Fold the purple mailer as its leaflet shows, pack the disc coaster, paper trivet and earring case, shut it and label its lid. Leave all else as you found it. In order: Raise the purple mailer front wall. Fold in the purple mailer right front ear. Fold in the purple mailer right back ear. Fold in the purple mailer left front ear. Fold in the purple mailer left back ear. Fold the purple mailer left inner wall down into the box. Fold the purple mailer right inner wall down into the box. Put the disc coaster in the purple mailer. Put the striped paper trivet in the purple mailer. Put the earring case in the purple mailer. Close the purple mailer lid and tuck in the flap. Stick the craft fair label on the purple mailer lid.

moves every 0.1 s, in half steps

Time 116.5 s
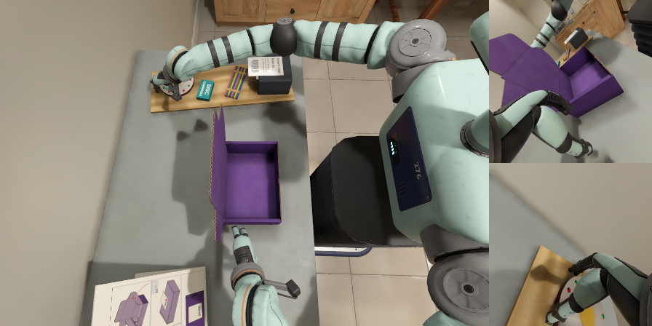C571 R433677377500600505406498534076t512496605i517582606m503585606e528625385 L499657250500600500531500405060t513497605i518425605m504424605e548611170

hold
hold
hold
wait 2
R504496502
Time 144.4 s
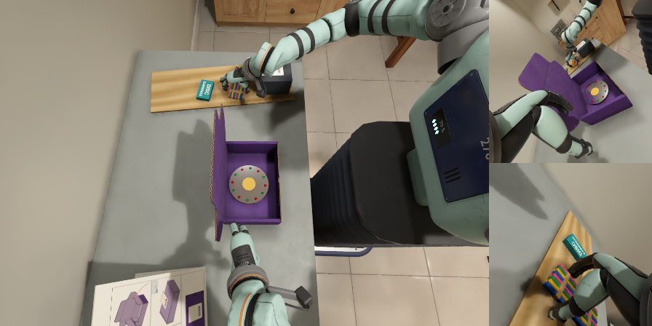C571 R492677381503599514402500521062t512502605i518577605m503577605e579628407 L499634251500600500531500405060t513497605i518425605m504424605e552590173

hold
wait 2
Rt500505500i500495500m500494500
Rt500510500i500489500m500489500
Rt500511500i500488500m500488500
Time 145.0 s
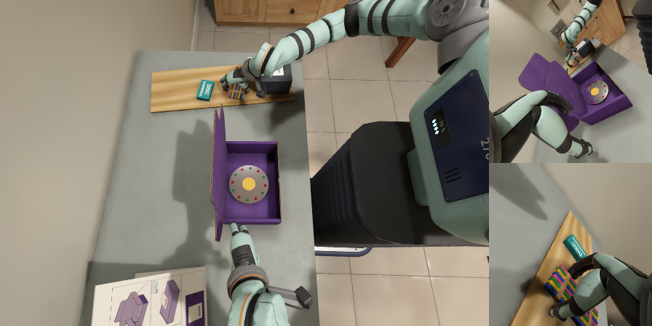C571 R492677381503599514402500521054t513506605i518573605m503571605e579629406 L499634251500600500531500405060t513497605i518425605m504424605e552590173

Rt500511500i500488500m500489500
Rt500499500i500501500m500500499
Rt500507499i500498500m500498499
Rt501516498i500493499m500496498
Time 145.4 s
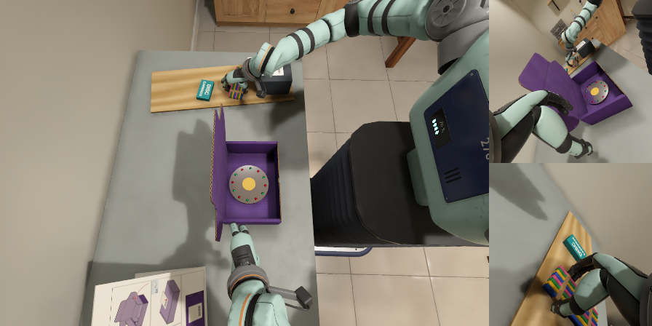C571 R492677380503599514402500521046t513509605i518567605m503567605e579629406 L499634250500600500531500405060t513497605i518425605m504424605e552590173

Rt501521497i500489499m500493499
Rt501519497i500489498
Rt501521496i500486498m501489498
hold
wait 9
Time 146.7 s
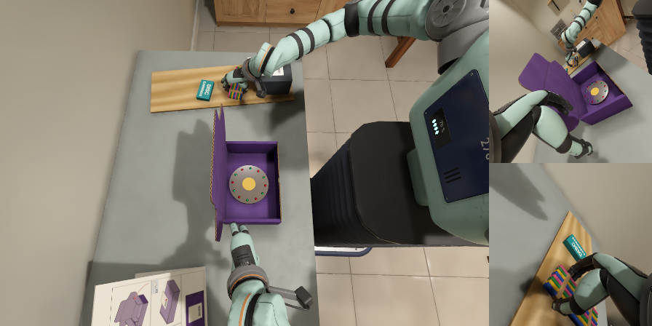C571 R492677381503599514402500521043t513511605i518567605m504567605e579629406 L499634250500600500531500405060t513497605i518425605m504424605e552590173

R503490501
R500480500
R492472498
R483466500
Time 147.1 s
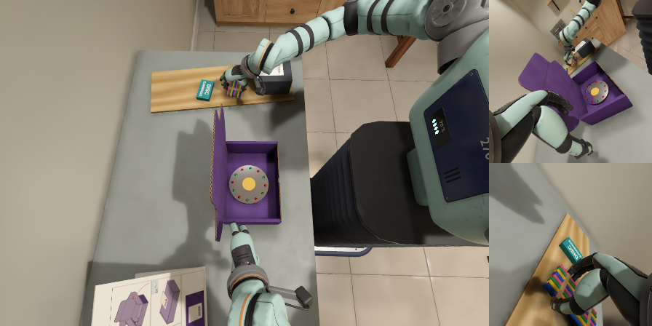C571 R491673380503599514402500521043t513511605i518566605m504566605e578628407 L499634251500600500531500405060t513497605i518425605m504424605e552590173

R478460500
R477454499
R484446499
R493436500
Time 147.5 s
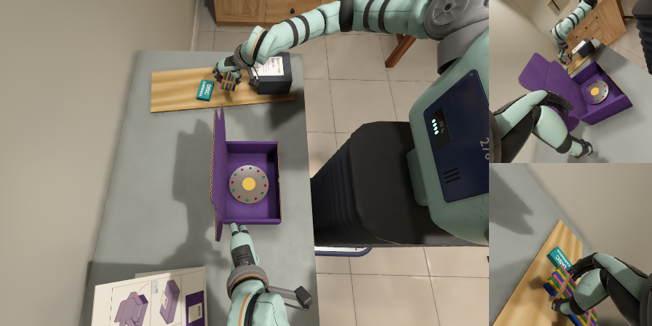C571 R486662380503599514402500521043t513511605i518566605m504566605e573625407 L499634251500600500531500405060t513497605i518425605m504424605e552590173

R497430499e482470513
R500434500
R500458500
hold
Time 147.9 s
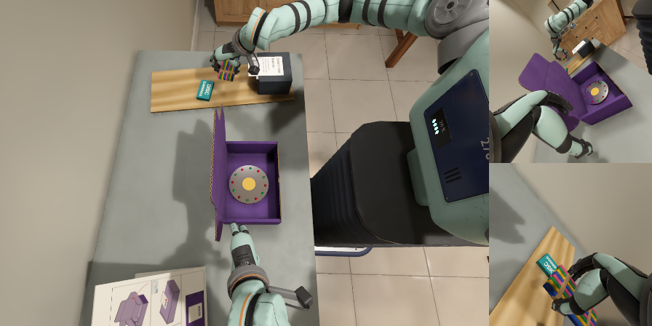C571 R486652380503599514402500521043t513511605i518566605m504566605e570619409 L499634251500600500531500405060t513497605i518425605m504424605e552590173

hold
R503496501
R506496498500496500500
R526492485500478500500
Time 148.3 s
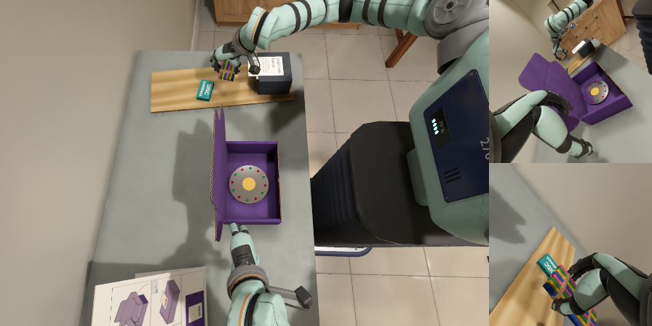C571 R487651380503599514402500518043t513511605i518566605m504566605e570619409 L499634251500600500531500405060t513497605i518425605m504424605e552590173

R548486471500458500500
R559484466500450500500
R558486464499450498500
R556486466499450498500
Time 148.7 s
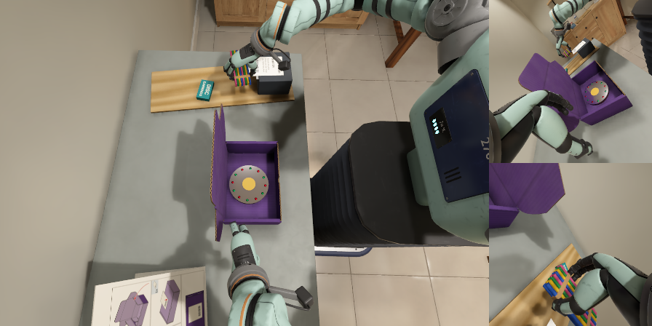C571 R499649372497599514402500481043t513511605i518566605m504566605e579615416 L499634251500600500531500405060t513497605i518425605m504424605e552590173

R556486466499448498500
R555488460499448498500
R551488455499450498500
R544490448499450498500
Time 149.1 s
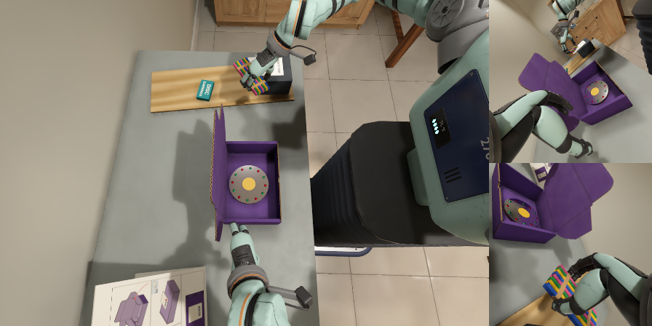C571 R510646363492599512416500445043t513511605i518566605m504566605e586610420 L499634251500600500531500405060t513497605i518425605m504424605e552590173

R534492437499452498500
R526494426499458498500e471520483
R519496416498464501500
R510498405498464501500
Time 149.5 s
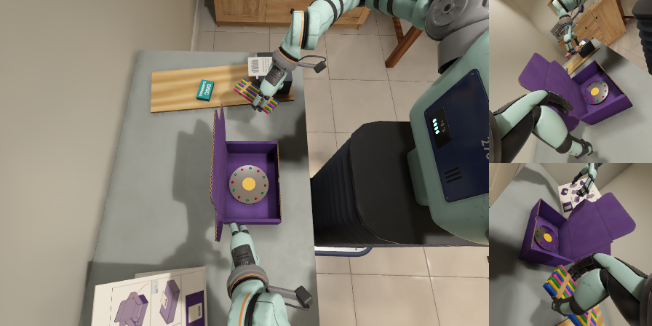C571 R514646348489599510435500424043t513511605i518566605m504566605e580613417 L499634251500600500531500405060t513497605i518425605m504424605e552590173

R505500399499464498500
R503500396499466498500
R502500394500466500500e428532435
R503498396498464501500e431530429
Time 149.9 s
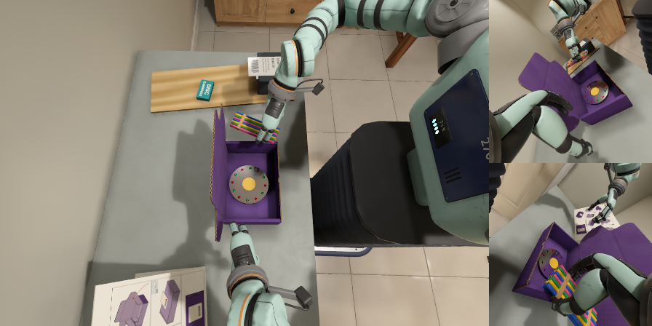C571 R514647322487599506461501408043t513511605i518566605m504566605e564620405 L499634251500600500531500405060t513497605i518425605m504424605e552590173

R503498396498464501500e434522426
R501500397498466501500e438516421
R501500397497466499500e443510418
R502502401499466498500e450508418
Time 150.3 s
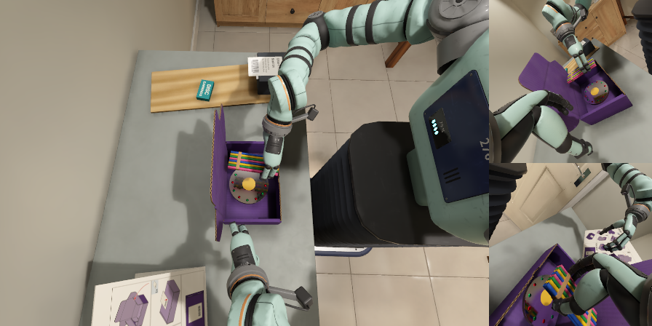C571 R514648299487599502487501401043t513511605i518566605m504566605e550623388 L499634250500600500531500405060t513497605i518425605m504424605e552590173

R500506412500468500500
R494522443498480501500
R491536477
R489546498
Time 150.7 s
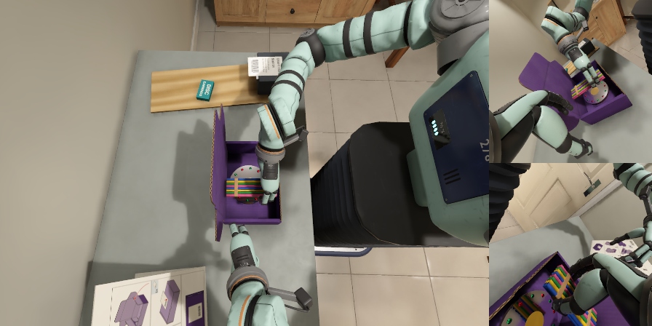C571 R512653288487599501499501400043t513511605i518566605m504566605e545625376 L499634250500600500531500405060t513497605i518425605m504424605e552590173

R490552502
R495560503
R501562502
R501556502
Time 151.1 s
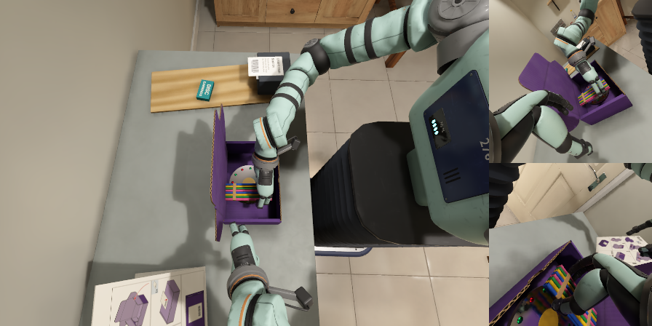C571 R511668288487599500499500400043t513511605i518566605m504566605e550632374 L499634250500600500531500405060t513497605i518425605m504424605e552590173

R501548502
R504534502e519520492
R504522502
R501510502
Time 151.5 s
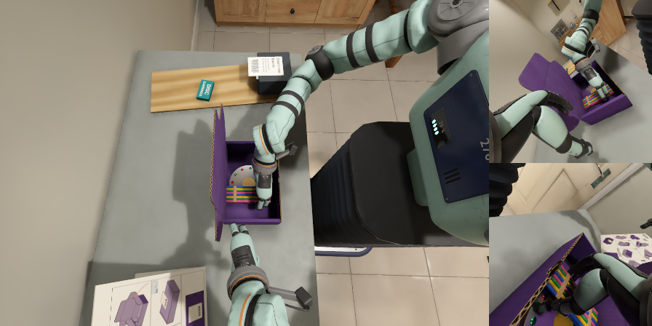C571 R511675288487599500499500400043t513511605i518566605m504566605e553636373 L499634250500600500531500405060t513497605i518425605m504424605e552590173

R501500502
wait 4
R502496503
hold
hold
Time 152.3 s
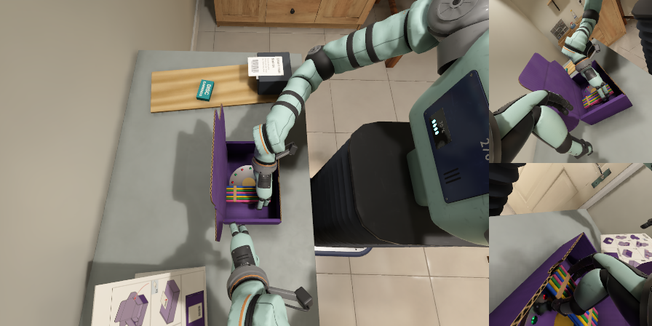C571 R511675288486599500499500400043t513511605i518566605m504566605e554636373 L499634250500600500531500405060t513497605i518425605m504424605e552590173

R501498502
hold
Rt501516498i499491499m500493499
Rt500506500i500497500m500498500
Rt500499500i500501500m500501500
Rt500499500i500501500m500501500
Rt500499500i500502500m500502500
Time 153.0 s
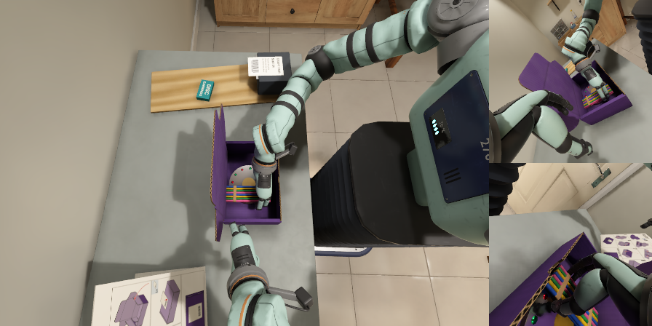C571 R511675288486599500499500400046t513509605i518567605m504568606e554636373 L499634250500600500531500405060t513497605i518425605m504424605e552590173

Rt500498500i500502500m500502500
Rt500495500i500506500m500506500
Rt500495500i500506500m500506500
hold
Rt500499500
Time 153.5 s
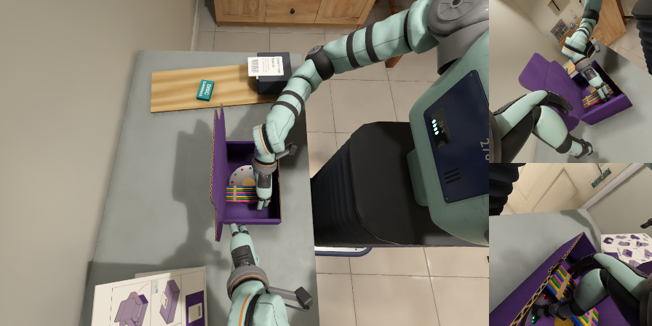C571 R511675288486599500499500400057t513504605i518574606m504574606e554636373 L499634250500600500531500405060t513497605i518425605m504424605e552590173

hold
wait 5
R501494502
R501474502
R503450501
